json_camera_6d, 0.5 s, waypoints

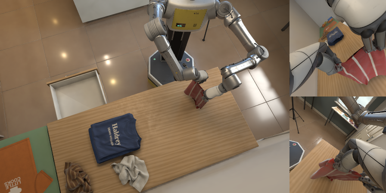R 373 -119 1491, 0 33 94, 94 -31 11, 1, tips 16 36 135, 21 54 135, 6 54 135, -12 53 132. L 418 2 1449, 0 33 94, 94 -31 11, 0, tips 17 -39 135, 23 -55 136, 7 -55 136, -11 -51 132. Base. Camera 2459, 0 -33 -94
{"right": {"position": [0.373, -0.119, 1.491], "rotation": [-0.335, -0.889, 0.313, 0.942, -0.315, 0.114], "gripper": 0.001, "thumb": [0.016, 0.036, 0.135], "index": [0.021, 0.054, 0.135], "middle": [0.006, 0.054, 0.135], "ring": [-0.012, 0.053, 0.132]}, "left": {"position": [0.418, 0.002, 1.449], "rotation": [-0.335, -0.890, 0.311, 0.942, -0.314, 0.115], "gripper": 0.000, "thumb": [0.017, -0.039, 0.135], "index": [0.023, -0.055, 0.136], "middle": [0.007, -0.055, 0.136], "ring": [-0.011, -0.051, 0.132]}, "base": [0.000, 0.000, 0.000]}

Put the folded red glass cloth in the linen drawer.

{"right": {"position": [0.373, -0.118, 1.492], "rotation": [-0.334, -0.889, 0.312, 0.943, -0.314, 0.111], "gripper": 0.000, "thumb": [0.019, 0.060, 0.126], "index": [0.021, 0.040, 0.129], "middle": [0.006, 0.048, 0.132], "ring": [-0.012, 0.052, 0.131]}, "left": {"position": [0.418, 0.003, 1.449], "rotation": [-0.334, -0.890, 0.312, 0.943, -0.314, 0.113], "gripper": 0.000, "thumb": [0.020, -0.063, 0.126], "index": [0.021, -0.040, 0.130], "middle": [0.005, -0.047, 0.132], "ring": [-0.011, -0.051, 0.132]}, "base": [-0.015, -0.100, -0.003]}
